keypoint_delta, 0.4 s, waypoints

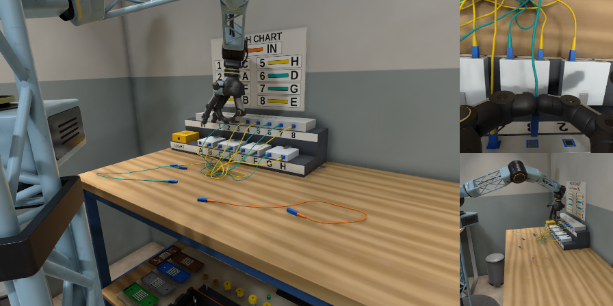R -17 198 1113, -13 99 -4, -78 -7 63, 0, tips 0 -12 158, 30 95 176, 0 10 160, -30 97 175. Base. Camera 347, -1 28 96, 100 4 0

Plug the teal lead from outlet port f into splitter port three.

R501501503508500495501501500t500517488i500500500m500473480r500497501 B500500500
